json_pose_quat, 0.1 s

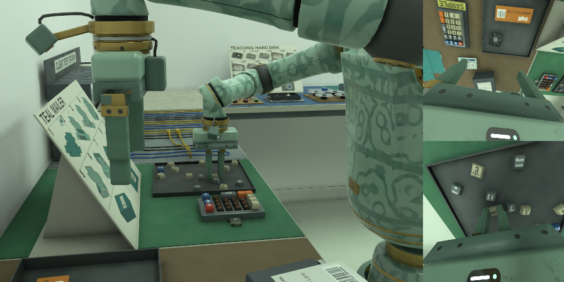R 451 -202 18, 1 0 -100, 99 13 1, 17. L 575 385 257, 0 0 -100, 0 -100 0, 110. Base. Camera 495 866 408, -3 -96 -27, -100 3 0
{"right": {"position": [0.451, -0.202, 0.018], "rotation": [0.003, 0.660, 0.752, 0.004], "gripper": 0.017}, "left": {"position": [0.575, 0.385, 0.257], "rotation": [0.000, 1.000, 0.000, 0.000], "gripper": 0.110}, "base": [0.000, 0.000, 0.000]}

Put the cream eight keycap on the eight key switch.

{"right": {"position": [0.451, -0.201, 0.020], "rotation": [0.003, 0.660, 0.751, 0.004], "gripper": 0.013}}
